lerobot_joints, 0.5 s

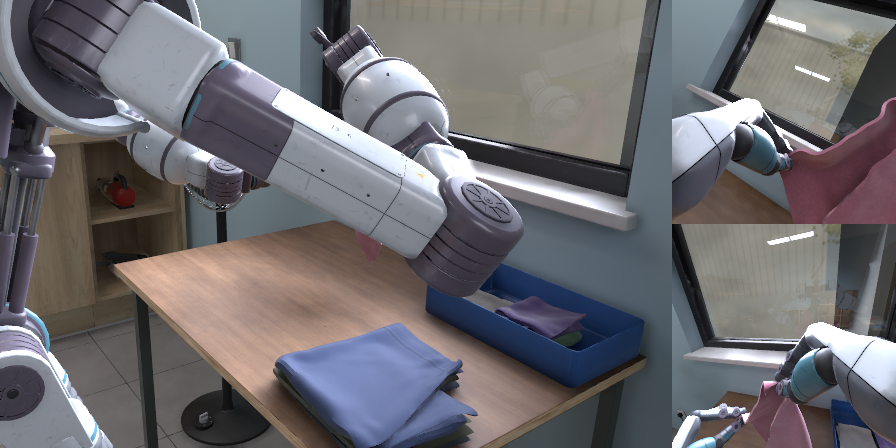R joints 66 38 -53 128 28 -66 86, 639 57 433, 24 64 -73, 96 -3 29, 0, tips 19 45 154, 31 62 155, 6 64 155. L joints 60 64 -87 123 132 65 -11, 652 205 271, 79 -55 -29, -62 -65 -45, 0, tips 21 -46 155, 30 -64 155, 5 -62 155. Torso joints 537. Base. Camera -205 -988 619, 56 77 -31, 81 -59 2
{"right_j1.pos": 66.4, "right_j2.pos": 37.9, "right_j3.pos": -53.4, "right_j4.pos": 128.5, "right_j5.pos": 28.3, "right_j6.pos": -65.8, "right_j7.pos": 86.4, "right_grip.pos": 0, "right_thumb_x.pos": 19.0, "right_thumb_y.pos": 45.4, "right_thumb_z.pos": 153.5, "right_index_x.pos": 30.5, "right_index_y.pos": 62.1, "right_index_z.pos": 154.8, "right_middle_x.pos": 5.8, "right_middle_y.pos": 63.6, "right_middle_z.pos": 154.6, "left_j1.pos": 60.4, "left_j2.pos": 63.8, "left_j3.pos": -86.6, "left_j4.pos": 123.5, "left_j5.pos": 131.7, "left_j6.pos": 64.7, "left_j7.pos": -11.2, "left_grip.pos": 0, "left_thumb_x.pos": 20.7, "left_thumb_y.pos": -46.4, "left_thumb_z.pos": 154.9, "left_index_x.pos": 30.0, "left_index_y.pos": -64.2, "left_index_z.pos": 155.2, "left_middle_x.pos": 5.4, "left_middle_y.pos": -61.8, "left_middle_z.pos": 155.0, "t1.pos": 537.4, "forward.pos": 0.0, "left.pos": 0.0, "turn_left.pos": 0.0}

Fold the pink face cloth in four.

{"right_j1.pos": 64.8, "right_j2.pos": 41.7, "right_j3.pos": -55.8, "right_j4.pos": 127.5, "right_j5.pos": 31.2, "right_j6.pos": -53.7, "right_j7.pos": 78.5, "right_grip.pos": 0, "right_thumb_x.pos": 22.7, "right_thumb_y.pos": 60.0, "right_thumb_z.pos": 149.2, "right_index_x.pos": 29.4, "right_index_y.pos": 52.9, "right_index_z.pos": 151.3, "right_middle_x.pos": 5.7, "right_middle_y.pos": 59.8, "right_middle_z.pos": 152.5, "left_j1.pos": 64.2, "left_j2.pos": 69.3, "left_j3.pos": -87.9, "left_j4.pos": 125.4, "left_j5.pos": 134.7, "left_j6.pos": 58.6, "left_j7.pos": -25.7, "left_grip.pos": 0, "left_thumb_x.pos": 22.6, "left_thumb_y.pos": -65.3, "left_thumb_z.pos": 149.3, "left_index_x.pos": 29.4, "left_index_y.pos": -55.5, "left_index_z.pos": 151.8, "left_middle_x.pos": 6.5, "left_middle_y.pos": -57.0, "left_middle_z.pos": 152.6, "t1.pos": 537.0, "forward.pos": -0.1, "left.pos": -0.1, "turn_left.pos": 0.0}
